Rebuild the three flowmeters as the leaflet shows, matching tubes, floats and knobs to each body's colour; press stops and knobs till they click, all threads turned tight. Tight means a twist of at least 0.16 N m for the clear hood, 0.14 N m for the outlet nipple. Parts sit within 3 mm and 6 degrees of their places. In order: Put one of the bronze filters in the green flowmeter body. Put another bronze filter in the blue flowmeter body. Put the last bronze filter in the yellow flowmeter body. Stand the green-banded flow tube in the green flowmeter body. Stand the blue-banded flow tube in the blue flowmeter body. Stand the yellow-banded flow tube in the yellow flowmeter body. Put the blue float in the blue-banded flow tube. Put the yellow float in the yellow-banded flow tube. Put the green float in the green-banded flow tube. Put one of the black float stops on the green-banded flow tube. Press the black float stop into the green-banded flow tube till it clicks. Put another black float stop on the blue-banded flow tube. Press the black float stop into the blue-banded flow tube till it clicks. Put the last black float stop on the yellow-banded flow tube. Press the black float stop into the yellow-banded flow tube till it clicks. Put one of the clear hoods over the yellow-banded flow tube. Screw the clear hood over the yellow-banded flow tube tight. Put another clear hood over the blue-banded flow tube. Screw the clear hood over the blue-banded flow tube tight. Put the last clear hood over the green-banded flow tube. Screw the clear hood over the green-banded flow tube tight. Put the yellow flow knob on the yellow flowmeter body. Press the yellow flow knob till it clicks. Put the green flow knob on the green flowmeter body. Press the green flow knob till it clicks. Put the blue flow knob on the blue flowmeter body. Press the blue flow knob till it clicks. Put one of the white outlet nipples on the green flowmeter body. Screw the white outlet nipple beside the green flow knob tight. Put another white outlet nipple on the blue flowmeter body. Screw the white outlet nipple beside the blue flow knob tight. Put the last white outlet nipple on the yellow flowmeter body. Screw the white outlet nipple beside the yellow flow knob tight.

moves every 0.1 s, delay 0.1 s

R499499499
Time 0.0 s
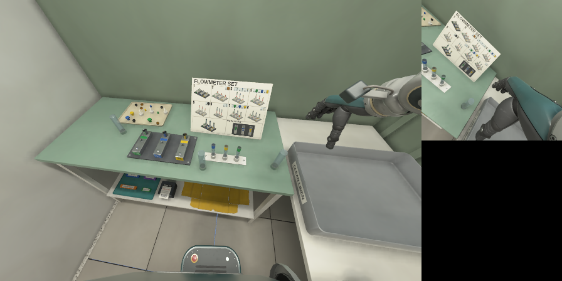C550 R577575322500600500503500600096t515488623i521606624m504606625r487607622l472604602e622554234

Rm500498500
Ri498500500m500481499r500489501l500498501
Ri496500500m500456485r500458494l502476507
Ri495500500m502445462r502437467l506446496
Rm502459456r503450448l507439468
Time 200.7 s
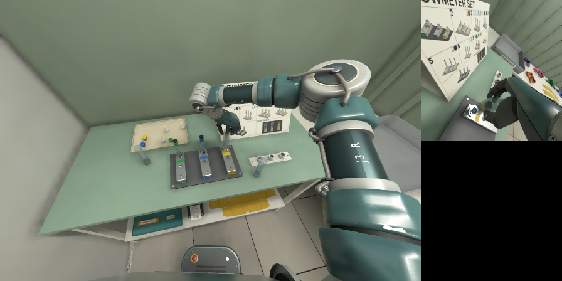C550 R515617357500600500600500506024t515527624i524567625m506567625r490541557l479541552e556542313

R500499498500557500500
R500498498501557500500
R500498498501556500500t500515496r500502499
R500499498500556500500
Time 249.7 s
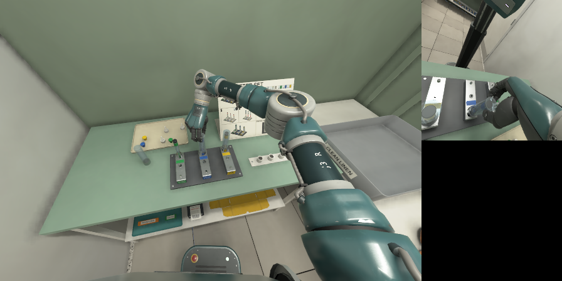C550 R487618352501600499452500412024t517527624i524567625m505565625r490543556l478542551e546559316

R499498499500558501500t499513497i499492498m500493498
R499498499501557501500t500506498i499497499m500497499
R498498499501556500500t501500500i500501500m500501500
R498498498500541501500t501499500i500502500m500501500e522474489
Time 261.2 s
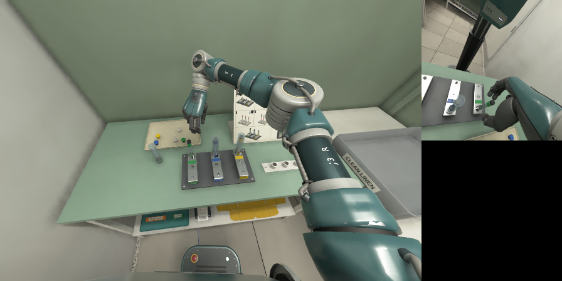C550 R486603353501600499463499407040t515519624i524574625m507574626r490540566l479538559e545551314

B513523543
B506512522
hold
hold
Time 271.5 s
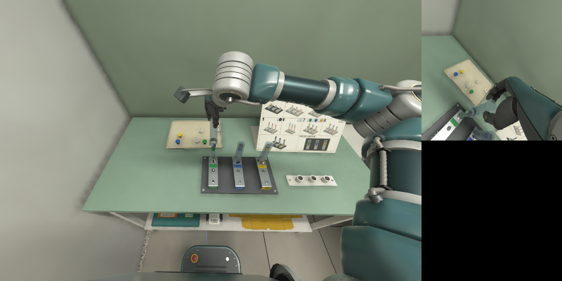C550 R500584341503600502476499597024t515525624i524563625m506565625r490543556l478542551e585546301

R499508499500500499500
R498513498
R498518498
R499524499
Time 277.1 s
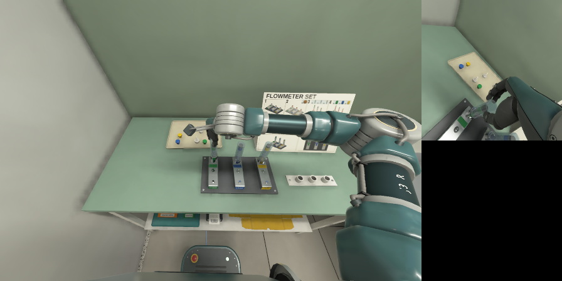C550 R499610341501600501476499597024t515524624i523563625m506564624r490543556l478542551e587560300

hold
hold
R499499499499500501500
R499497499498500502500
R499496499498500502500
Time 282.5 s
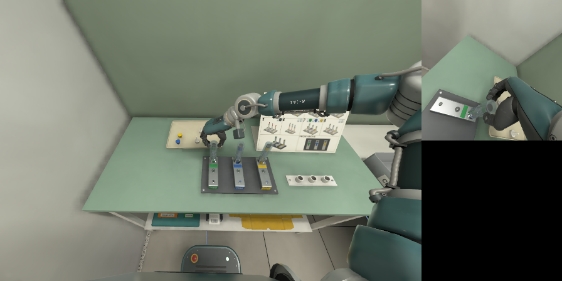C550 R500615340499600499402499522029t514522624i524564625m507568625r490543556l478542551e586532297

Rt501496500i500509500m500507500r500497503l501498503
Rt501499500r500498506l501498505
R498500498501495499500i500504500m500502501
R498500499501478499500r500500503
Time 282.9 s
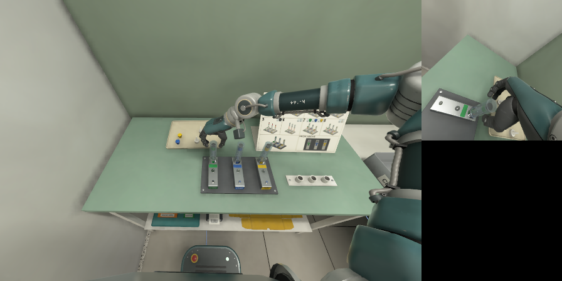C550 R500616340499600499402500521040t514518624i524573625m507574625r490540560l479539555e586533297

R499500500500461500500r500500502l500500502
R500500500499451500500r500500502
R499499499500446500500r500500502l500500502
R497499498500444500500r500500502l500500502
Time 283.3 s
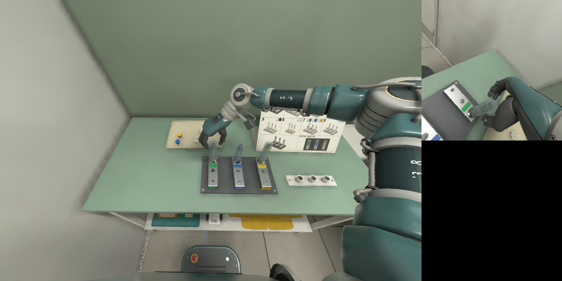C550 R500616340500600500406500467040t515519624i524574625m507574625r490540563l479539557e584544301

R497499499500444500500r500500502
R498500499500445500500r500500502
R499500499500445500500
R499500499500445499500
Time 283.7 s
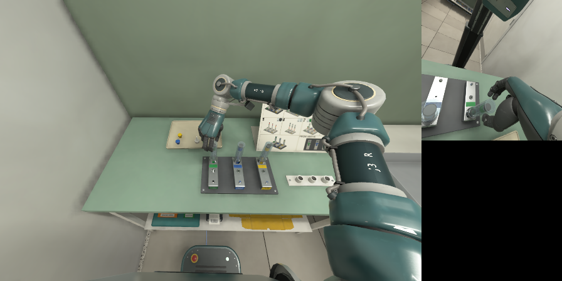C550 R500616340499600500457499410040t515519624i524574625m507574625r490540566l478539559e568550310

R499499499500444499500e454495511
R499499499501444499500
R499499499501444499500
R499499499501445499500e472484502
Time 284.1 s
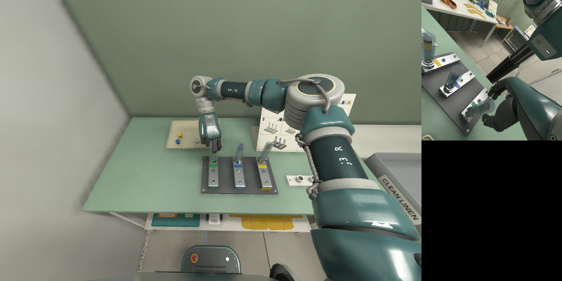C550 R500616340498600499533500406040t515519624i524574625m507574625r490540566l478539559e552549315

R500499500501445499500e479477499
R500499500501445499500
R499500499501444499500
R499500499501445499500
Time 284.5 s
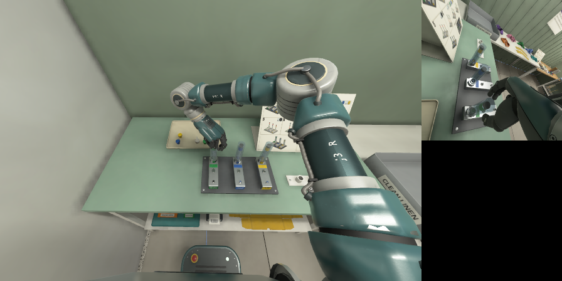C550 R500616340499600499590500457040t515519624i524574625m507574625r490540566l478539559e544542315

R500500499501445500500e509481495
R500500498500445500500
R499499498500445500500e523488494
R499499499500445500500
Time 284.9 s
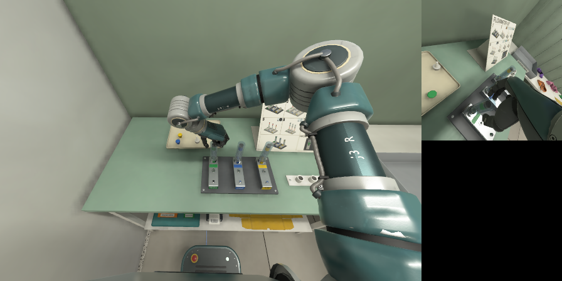C550 R500616340500600500594500534040t515519624i524574625m507574625r490540566l478539559e548534313

R499499499500445500500
R500499499500446500500
R499500498500446500500t500502500i500499500m500498500
R499500499500445501500t500505500i500496500m500495500
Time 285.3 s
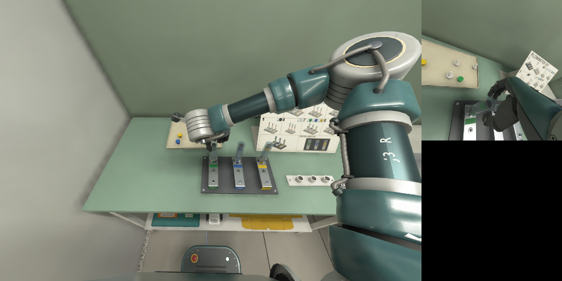C550 R500616340500600499543501590040t515519624i524574625m507574625r490540566l478539559e561531309

R499500499500446501500m500495500e545500479
R499501499501458501500t500504500i500496500m500495500
R498503499500473501500t500504500i500496500m500500499
R498503499500487501500i500501500
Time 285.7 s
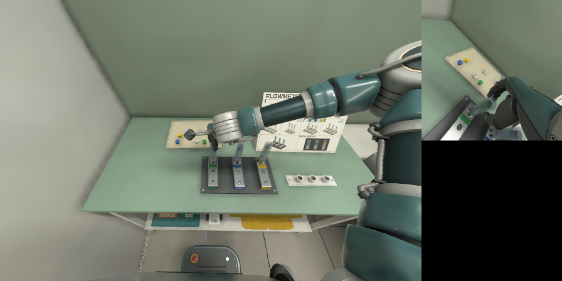C550 R500616340500600500477500597031t515524624i524570625m506570626r490540566l478539559e577530302

Rt500504500m500501500
R499501499500500500500t500504500
R499500499m500501500
Rt500501500i500499500m500499500
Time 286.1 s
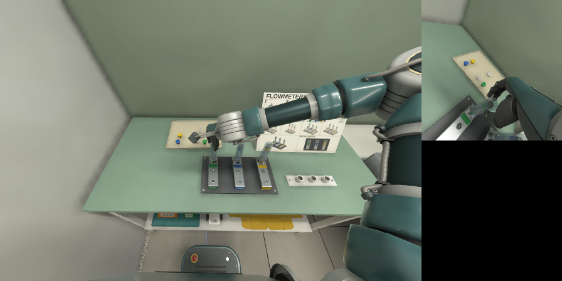C550 R500617340500600500470500595028t515528624i524571625m506571625r490540566l478539559e580531300

R499500499500503500500t501504499i499497500m500496499r500500498l501500499
R499500500500520500500t501505499r500500497l501500497
R499500499500541500500t501506499i500497500m500495499e469501517
R499500499500554499500t501507498i500496499r500500497l501500497
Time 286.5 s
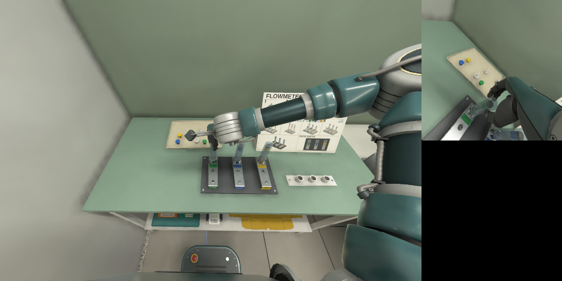C550 R500617340499600499488500599027t515528624i523570625m507570625r490540564l479539557e578531302

R499500500500557499500t501509498i500495499m499495499r500500497
R500500499500557499500t501510497i499495499m499494498l500500498
R500499499500557499500t501512497i499495499m500494498r500500497l500500498e458511515
R500500499500557499500t500511497l500500498
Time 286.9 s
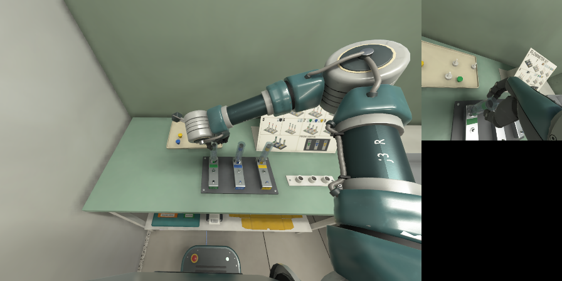C550 R500617340499600500563501578025t516529624i524569625m506569625r490540561l479539555e561533310

R500499499500556499500t499510498i499496499m500496499r500501497l500501498
R500499498500556499500t500511497i499495499m500495499
R501500498500556499500t500513496m500494498l500501499e477512505
R501499497500557500500t500515496i499494499r500501499l500501499e481505503
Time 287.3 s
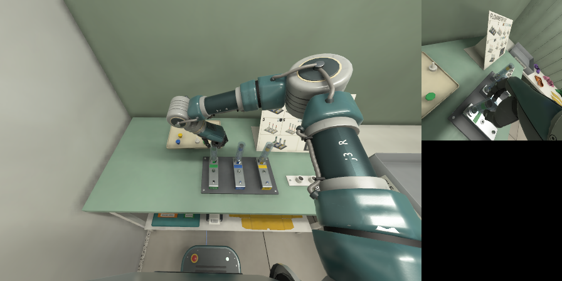C550 R500617340500600500600500508025t516528624i524569625m507568625r490541558l479540552e548540314

R501499497500557500500
R500499497500556500500m499495498l500501499
R500499497500556500500t500516495r499501499
R500499497500556500500e513512500
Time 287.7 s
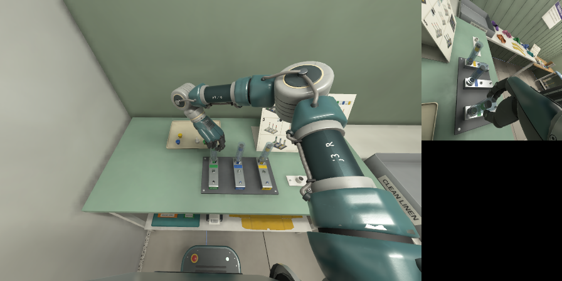C550 R500617340500600500575500434025t516528624i524568625m506567624r490541557l478541551e544543314

R501499497500557501500
R500499497500557501500t500516495m500497499r500501499
R500499497500557501500i499496499
R499499496500557500500
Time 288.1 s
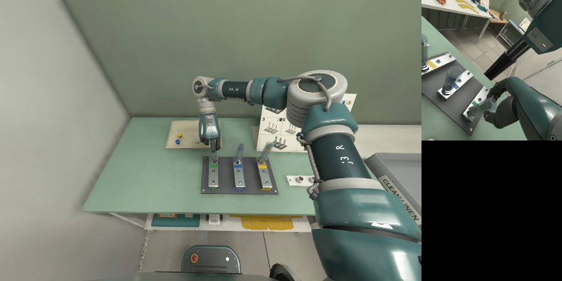C550 R500617340500600500504500400025t514526624i524567625m506567624r490542556l478542551e552547314

R499499496500557500500
R498499496501557500500t503517496i500498499m500498500
R498499496501557501500t504518496
R498499496501557501500
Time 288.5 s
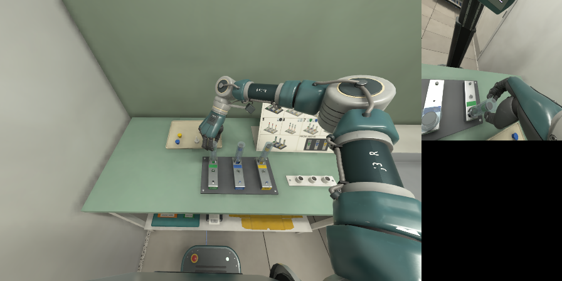C550 R500617340501600499431500428025t512526624i524566625m506567625r490543556l478542551e569547309

R498499497501556501500t504514496
R497499497501555500500t502505499i500499500m500499500
R497499497501552500500t500499500i499500500m500499500
R498499497501537501500t500498500i500501500m500501500
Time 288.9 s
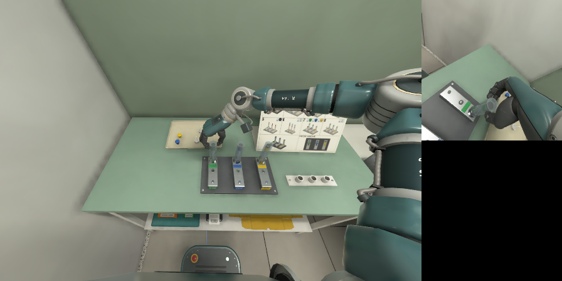C550 R500617340501600499400501499026t511526624i524567625m506568625r490543556l478542551e584540300

R498499497501517501500t501498500i500502500
Rt501498500i500503500m500502499
Rt502494500i500505500m500505500r500500501l500500501
Rt503495500r500500503l500498504
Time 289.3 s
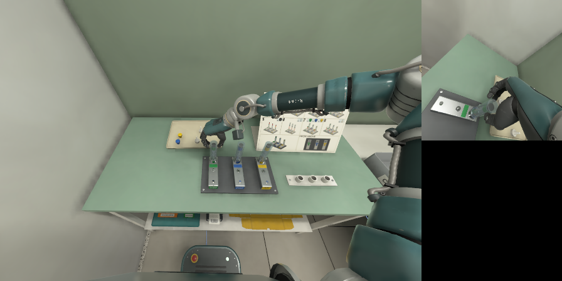C550 R500617340500600499403500522032t511523624i523569625m506570625r490543556l478542551e584531298

R499499499501500500500i500504501r500499504l500499503
R499499499501494500500t502500500r500498506l501498505
R499500499501475500500r500499504l501500503
R499500499500457500500r500501503l500500503
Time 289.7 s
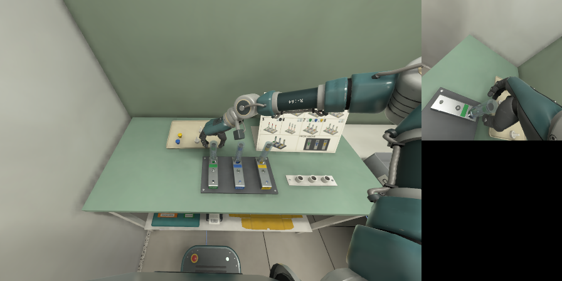C550 R500617340500600500401500516040t514519624i523574626m506574625r490541561l478540556e585532298

R499500500500448500500r500500502l500500502
R498499499500445500500r500500502
R498499498500444500500e459516525
R498499498500444500500r500500502l501500501
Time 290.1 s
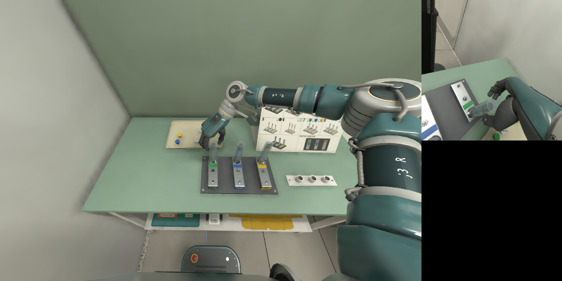C550 R500617340500600500416500446040t515519624i523574626m506574625r490541564l478540558e579546304

R498499499500444500500r500499501
R499500499500445499500r500499501
R499500499500445499500
R499499499500444499500
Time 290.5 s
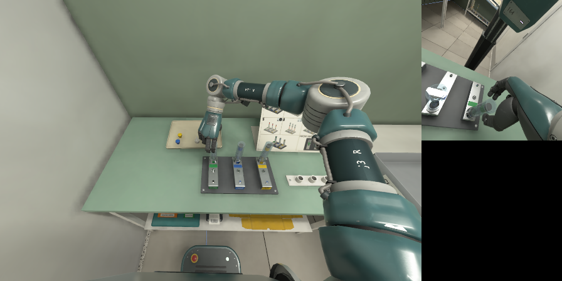C550 R500617340499600500479499402040t515519624i523574626m506574625r490540566l479540559e562549312

R499499499501444499500e461492507
R499499499501445499500
R499500499501445499500
R499500500501444499500
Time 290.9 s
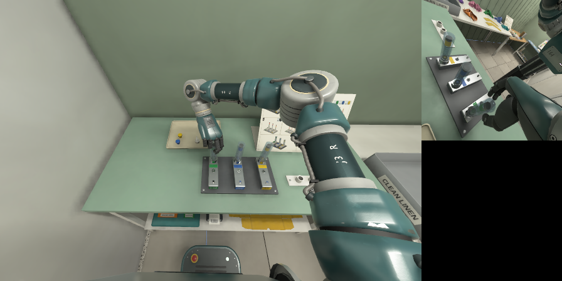C550 R500617339499600499554500416040t515519624i523574626m506574625r490540566l479540559e548547315

R500500500501444499500
R499499499501445499500
R499499499501445499500
R499499499501445500500e509479495
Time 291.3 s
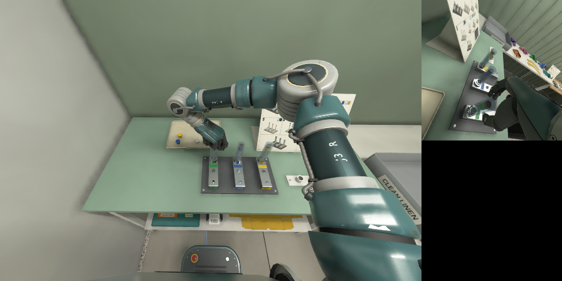C550 R500617340500600499598500479040t515519624i523574626m506574625r490540566l479540559e545543315

R500500499500445500500
R500499499500445500500
R499500499500445500500
R499500499500445500500
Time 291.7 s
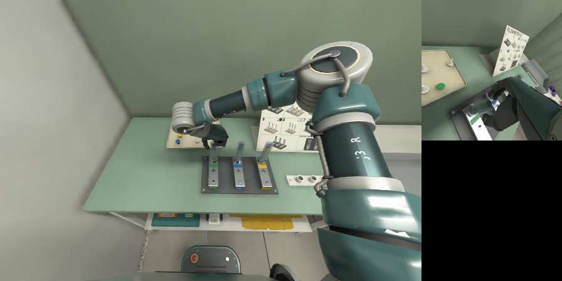C550 R500617340500600500583500555040t515519624i523574626m506574625r490540566l479540559e551535313

R499500498500445500500
R499499498500446500500t500503500i500496500m500497500
R499499499500446501500t500505500i500494500m500495500e546494480
R499500499500449501500i500494500
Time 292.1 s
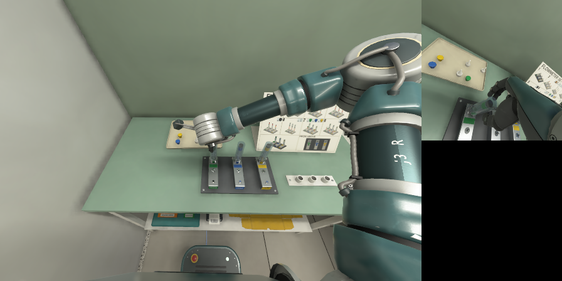C550 R500617340501600499520500598036t515521624i523572626m506572625r490540566l479540559e566531307

R499500499500461501500t500504500i500494500m500495500
R499500499500475501500t500504500i500498499m500501500
R498500499500488501500t500504500
Rt500504500i500499499
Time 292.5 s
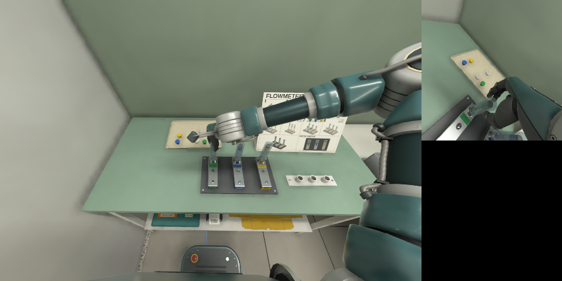C550 R500617340500600500471500596028t515526624i524569626m506570625r490540566l479540559e579530301

Rt500504500
R499500499t501501500m500499500
R499500499500506500500t501506498i499496499m500496499r500500499
R499500499500525500500t502512497i499493499m500493498r500500497l500500497e482499510
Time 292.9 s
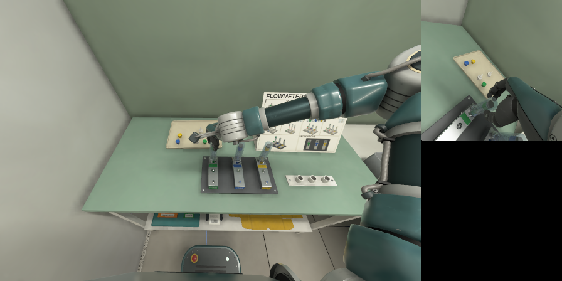C550 R500617340500600500470500596027t515528625i524569625m506571625r490540566l479540559e580530300

R499500500500545500500t502515495i499491498m500492497
R499500500500555499500t501513496r500500497
R499500499500557499500t501514496i499491498r500500497l501501498
R500500499500557499500m500493498l501501498
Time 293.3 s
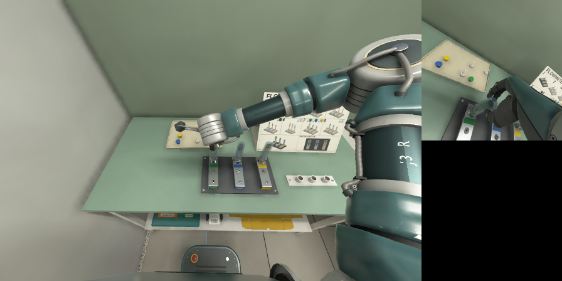C550 R500617340499600500531501595024t515529624i524568625m506569625r490540562l479540556e569531306

R500499499500557499500r500500497l500501498e458510514
R500499499500557499500
R500499498500556499500r500501497l500500498
R501499498500556499500
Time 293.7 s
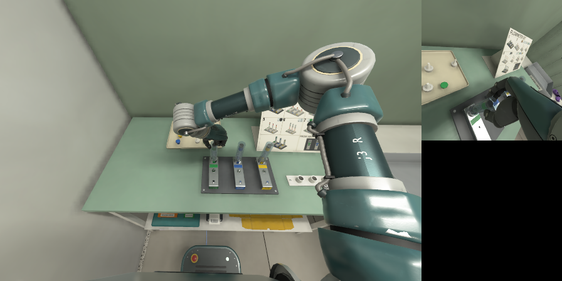C550 R500617340499600500590500543024t515529624i524568625m506569625r490540559l479541554e553535312

R501499497499556500500t501515496r500501498l500501498e481513505
R501499497500557500500e483506503
R500499497500557500500
R500499497500556500500i498493498m500496499r499501499l500500499
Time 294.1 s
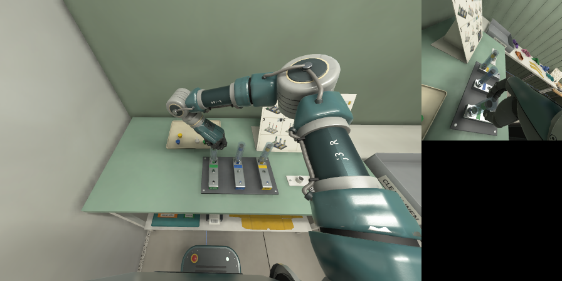C550 R500617340500600500593500464024t516528624i525567625m506567625r490541557l478542552e544540314

R500499497500556500500
R500499496500556500500
R500499496500557501500e522508499
R500499496500557501500
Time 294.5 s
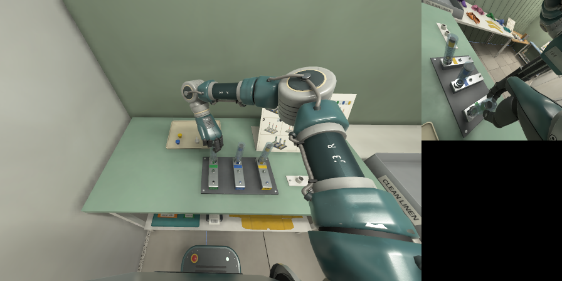C550 R500617339501600500540500408025t516527625i524567625m507567625r490542556l478542551e547546314

R499499496500557501500
R499499496500556501500
R498499496500557501500
R498499496500557500500i499496499m500498499r500501499
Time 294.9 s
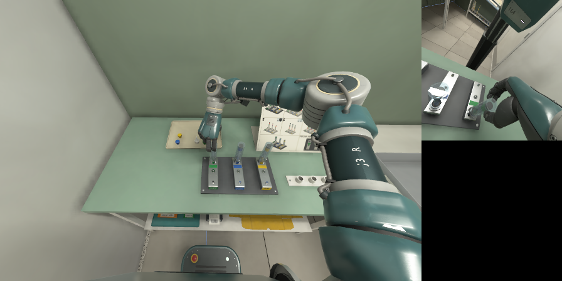C550 R500617340500600500461500408025t514526625i524566625m506567625r490542556l478542551e561547312

R498499497500557500500
R497499497501557501500
R497499497501556501500t503512497i500497499
R497499497501555501500t501503500i500499500m500499500
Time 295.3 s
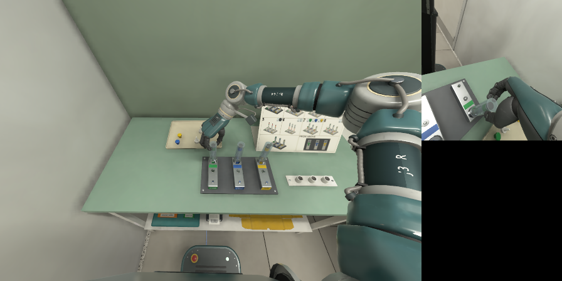C550 R500617340501600499407501464025t512527624i523566625m506567625r490543556l478542551e578543304

R497499497501551501500t501499500i500501500m500501500
R498498497501533501500t501498500
R499499498501514501500t502498500i500502500m500502500
Rt501498500i500503500m500502500
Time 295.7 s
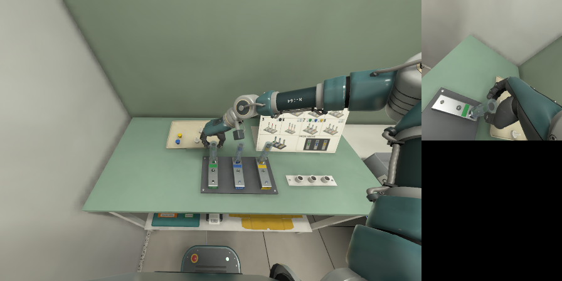C550 R500617340500600499402500522029t512524625i524567625m506569625r490543556l478542551e584530298

Rt501494500i500507500m500506500r500499502l500499501
R499499499t501495500m500504500r500499504l500499504
Rt502497499r500497504l500499503
R498499499501497500500r500499505l501499505
